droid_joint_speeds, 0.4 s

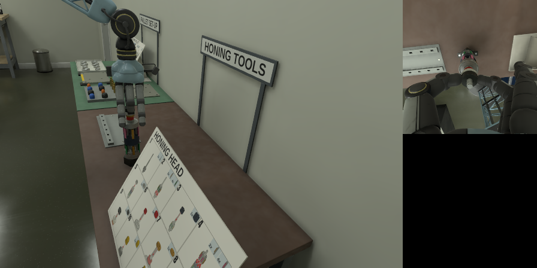R joints -27 32 -62 107 29 61 89, 622 -210 220, -3 -3 -100, -71 -70 5, 29, tips 0 -28 158, 30 103 173, 0 24 160, -30 107 171. Torso joints 437. Camera 15 -759 580, 80 36 -48, 45 -89 9

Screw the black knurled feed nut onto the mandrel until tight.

[-0.15, 0.25, -0.36, -0.01, 0.34, 0.21, 1.49, 0.91, 0.000, -0.010, 0.006, 0.000, -0.010, 0.007, 0.000, 0.015, 0.010, 0.000, -0.004, 0.002, 0.003]
